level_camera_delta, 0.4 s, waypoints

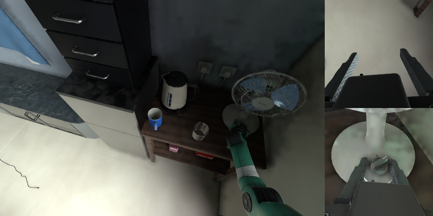R 435 731 369, 52 59 62, 76 0 -65, 43. L -189 894 -145, -26 88 40, 84 0 54, 80. Camera 1532, 0 84 54, 100 0 0

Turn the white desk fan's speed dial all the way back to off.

R500498500500534500486 L500500500
